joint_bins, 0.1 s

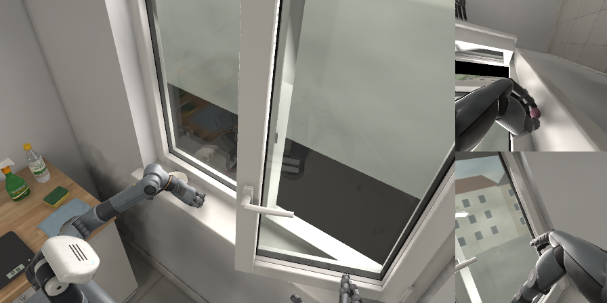R joints 13 57 65 130 77 -86 70, 395 -455 391, 74 58 -34, 67 -64 37, 96, tips 17 -13 122, 29 106 123, 6 107 125, -18 107 121. L joints 32 45 -15 111 75 -67 -67, 634 146 20, 63 -11 -77, 9 99 -6, 11, tips 16 -29 123, 25 -62 125, 6 -50 124, -13 -51 121. Torso joints 618. Camera -6 -515 1127, 58 46 -68, 62 -78 0

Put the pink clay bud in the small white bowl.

128 128 128 128 128 128 128 255 128 128 128 128 128 128 128 128 128 128 128 128 129 128 128 128 129 127 129 0 128 128 128 128 128 128 128 128 128 128 128 128 128
